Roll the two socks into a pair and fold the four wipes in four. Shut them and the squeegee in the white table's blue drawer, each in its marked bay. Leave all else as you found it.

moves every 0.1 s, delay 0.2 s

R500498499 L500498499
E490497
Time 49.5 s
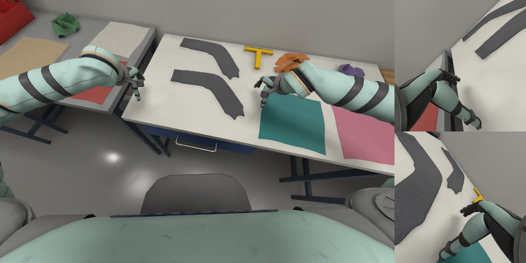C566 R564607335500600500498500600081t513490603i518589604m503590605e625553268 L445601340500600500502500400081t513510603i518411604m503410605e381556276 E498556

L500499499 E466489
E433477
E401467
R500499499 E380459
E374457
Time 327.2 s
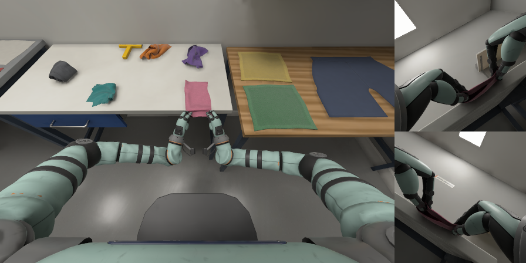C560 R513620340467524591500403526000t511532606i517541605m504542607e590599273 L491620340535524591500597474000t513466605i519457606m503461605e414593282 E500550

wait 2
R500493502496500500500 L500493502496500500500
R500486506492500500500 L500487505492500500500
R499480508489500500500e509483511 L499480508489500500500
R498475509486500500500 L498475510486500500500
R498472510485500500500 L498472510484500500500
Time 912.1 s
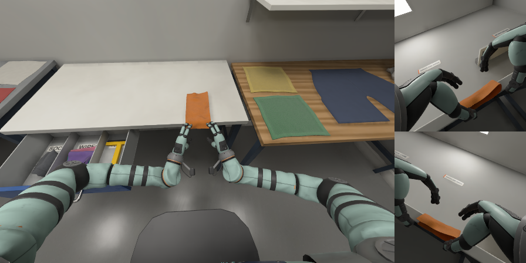C555 R514622333454535582498408538062t513502604i517577605m503577605e599603264 L493622332538535586502592462061t513498604i518424605m503424605e411597275 E497545

R499499521 L498499522
R499498519 L498498520
R499498516t500502500 L499498516t500498500i500501500m500501500
R500498509t500507501i500497501m500498500 L499498509
R500498502t500502500i500498500 L499498503t500499500
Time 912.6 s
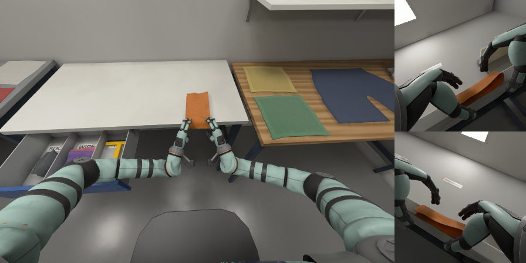C555 R513625343453529584499405532062t513502604i517577605m503577605e593603269 L492625342538529588502595468061t513498604i518424605m503424605e416596278 E497545

Li500501500
hold
Rt500501500i500499500m500497500 Lt500497500i500503500m500503500
Rt500504500m500499500 Lt500495500m500502500
Rt500511500i500494500m500497499 Lt500489500i500507500m500504500
Rt500502500i500499500m500499500 Lt500497500i500503500m500501500
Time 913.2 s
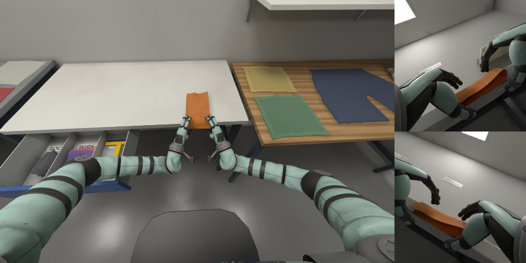C555 R513625346454530584499405533057t513505604i517575605m503574605e593603270 L492625345538529588502595468058t513496604i518426605m503425605e416595279 E497545

Rt500501500i500499500m500497500 Li500502500m500503500
R500498499t499500500i500499500m500499500
Rt500502500i500497500m500497500 L500498499t500499500i500503500m500503500
R500498499i500496500m500496500 L500498498t500498500i500502500m500500501
Rt500502500i500499500m500499500 Lt500491500i500506500m500502500
R500498498t500509500i500495500m500497500 Lt500498500i500501500m500501500
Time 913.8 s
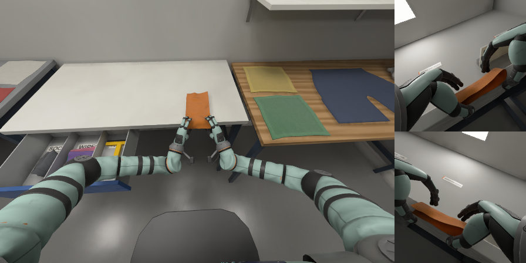C555 R513625346454530584499406533048t513511604i517571605m503571605e593603270 L492625345538529588502595468047t513490604i518431605m503430605e416595279 E497545

Rt500503500m500496500 Lt500493499i500505499m500504499
Rt500503500m500498500 L500497499t500501500i500501500m500503500
R500497498t501510498i500492499m500495499 L500497498t500498500i500503500m500505500
Rt501517496i500488498m500493499 Lm500504500
R499498498t501518496i500488498m500492499 L499498498i500501500m500500501
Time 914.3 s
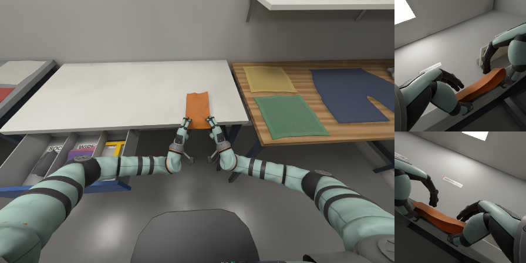C555 R513624345454530584499406533037t513516604i517565606m504566605e593603270 L492624345538529588502595468036t513484604i518437605m503433605e416595279 E497545

R499498498t501511497m500494499 Lt500492499i500505500m500501500
Rt500503500m500496500 L500498498t500501500i500500501m500501500
Rt499497501i500500501m500497500 Lt500495499i500504499m500503499
R500498499t499495503i500502501 Lt500502501i500499500m500503500
Rt499495502
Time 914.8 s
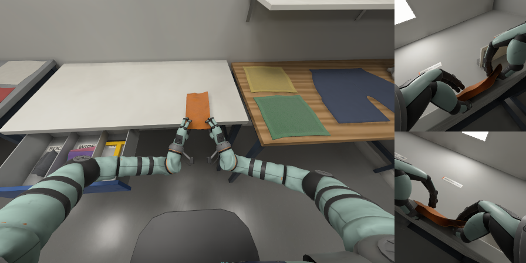C555 R513624345454530584499406533008t514534601i517552603m504557604e593603269 L492624344538529588502595468030t513480604i518440605m503436605e416595279 E497545

Rt500496502m500499501
Lt500501500
Rt500498501
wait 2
Rt500499500
Ri500501501 Lt500499500i500501500
R500498498t500498500i500502501m500501500 L500498498t500494499i500503499m500501500
R500497498t500497500 L500497497t500497500i500503500m500503500
R500496498t500496500i501502500m500502500 Lt500497500i500502500m500501500
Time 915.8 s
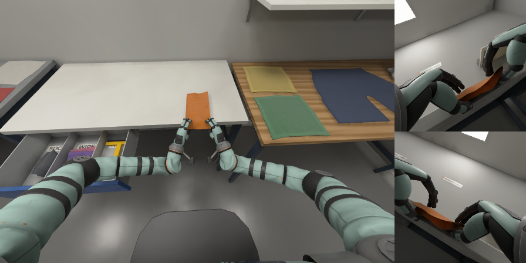C555 R513624345454530584499406533016t513526604i517554605m504555605e593603269 L492624344538529588502595468030t513482605i518439605m503439605e416595279 E497545

R500496497t500501500i500499500m500499500 L500497498t501492498i500505499m500503499
R500496497t500501500m500499500 L500496497t500497500i500504500m500505500
R500496498t500507499i500494499m500497500 Lt500498500i500502500m500501500
R500497498t501513496i500491497m500496498 L500496498t500493498i500504499m500502499
R500497498t502518494i500488496m500494498 L500496498t501484495i499510497m500505498
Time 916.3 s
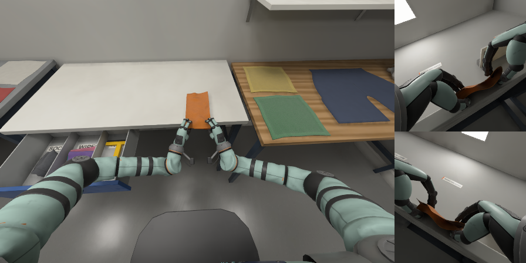C555 R513623344454530584499406533018t513524604i517555605m504555605e594603269 L492623343538529588502595468018t513474604i518445605m503443605e415595279 E497545

R500496498m500495498 L500496498t501484495i499510497
R500497498 Lm500505499
R500497498i499494498m500497499 L500497499i500506498
R500497498t501509497i499493498 L499497499t501493497i500507498m500503500
L499497499t501492497m500503500
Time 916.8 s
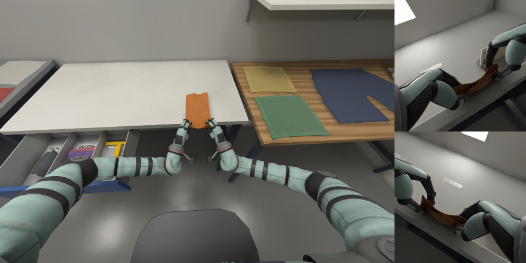C555 R513622343454530584499406533000t514536601i518547603m504550603e595602269 L492622343538529588502595468001t513464601i517451603m503449603e414595279 E497545

Rt501510496i500492497m500497499 Li500508498
Ri500491497m500496499 L500498499t501491496m500503499
Lt501490496i500509497m500503499
Rt501511496 Lm500503499
Rm500496499
Lt501489496i499510497m500503499
Ri499490496
Rt501512495m501495498 Lm500504499
Lt501488495i500510496
Li500511496m501504499
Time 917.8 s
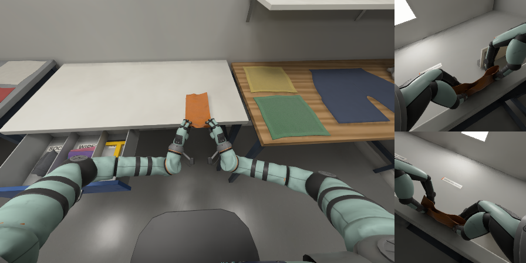C555 R513622343454530584499406533000t514536602i518547604m503548604e595602269 L492621343538529588502595468000t513464602i517452605m503452604e414595279 E497545

hold
R500498499 Lt501487495
R500495500499500500500 L500495500498500500500m500504498e499495504
R499490501497500500500 L500490501496500500500m500505498e497491506
R499485503494501499500e506491506 L499486502494499500500i499512495e494489506
R500481504492501499500e508488508 L499481503492499500500
